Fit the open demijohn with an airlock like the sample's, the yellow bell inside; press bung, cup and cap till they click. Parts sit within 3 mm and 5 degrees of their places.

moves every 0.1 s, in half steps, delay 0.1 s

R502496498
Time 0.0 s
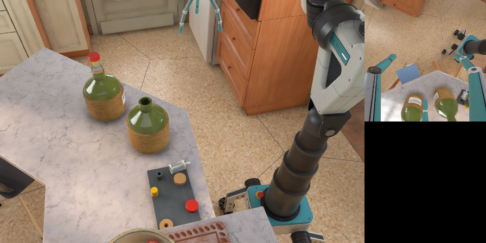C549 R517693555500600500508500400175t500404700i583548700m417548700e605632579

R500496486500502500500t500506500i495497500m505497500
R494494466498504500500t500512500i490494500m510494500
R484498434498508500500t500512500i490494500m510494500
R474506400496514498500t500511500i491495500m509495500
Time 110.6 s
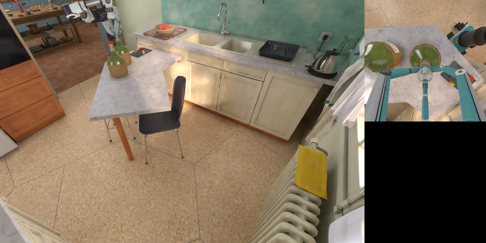C544 R329644725501600500540500592031t500477697i520510697m481511697e240588714

R505516507501500501500t500529490i465481485m536480484e494502500
R505506507t500509498i489494497m511494497
R503500505t500499500i500500501m500500501
R503494505i501501500m499501500
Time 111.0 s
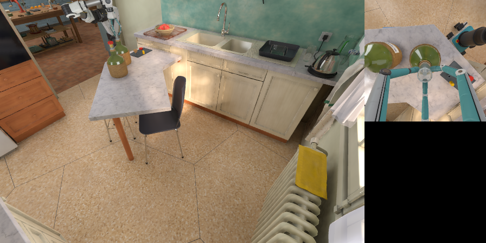C544 R329644725500600500540500592033t500475697i521509697m481510698e241587714

Rt500499500i500502500m498501500
Ri500502500m498502500
Rt500495500i504504500m493504501
R500494506t500493501i506506501m492505501
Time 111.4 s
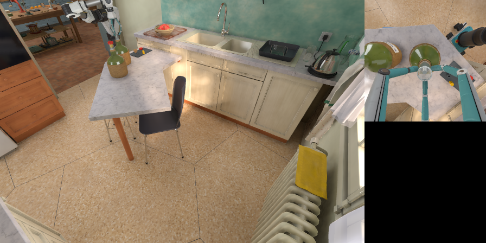C544 R330644725500600500540500592040t500472698i523512698m479512698e241587715

R499484504t500492501i506505501m493504501
R500470503t500497501
R500462503t500500501m498501501
R500462503
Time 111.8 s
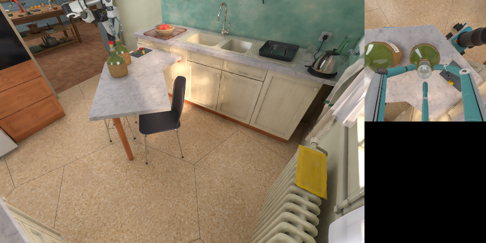C544 R330641726500600500540500592056t500464699i530517699m471516699e241586715

R500472503
hold
hold
hold
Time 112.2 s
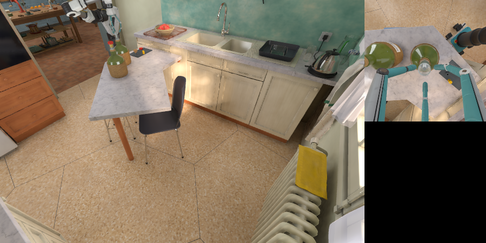C544 R330637726500600500540500592056t500465700i530517699m470517700e241584716

R500478506t500503500i498499500m503499500
R506460511t500505500i496498500m505498500e507482507
R528458538t500505500m504498500e530470511
R551474567t500501500i499499500e553466513
R570512590t500511497i487493497m513492496e571476510
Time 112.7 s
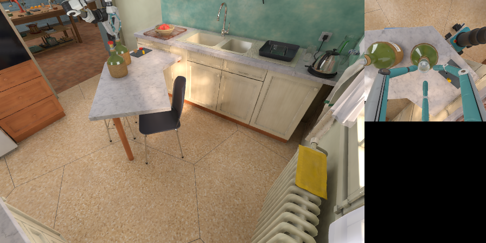C544 R331632727500600500540500592048t500470700i526515699m474515700e243581717

R581546599t500501500i499499500m500499500e578486508
R579576600
R576588598
R573598595
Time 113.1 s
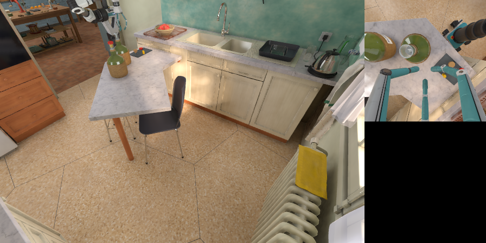C544 R344638742500600500540500592040t500473699i523513699m477513699e257577719

R570602592m500501500e588524506
R569606591e594528512
R566608588e593534513
R566610586e594538517
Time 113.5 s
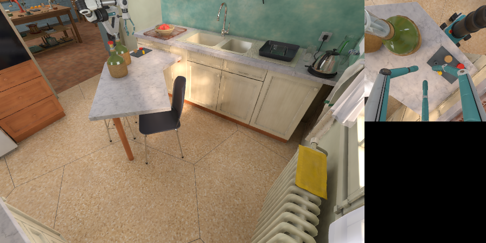C544 R356655758499600500540500592044t500471700i525514699m475514700e273581720

R564612584
R561614582
R558616579
R554614572e587562529
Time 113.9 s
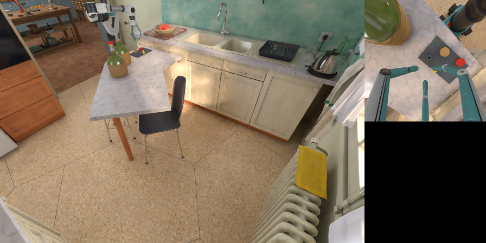C544 R367674772499600500540500592044t500471700i525514699m475515700e291587724

R546608563e575556530
R534590546
R522568530
R509540516
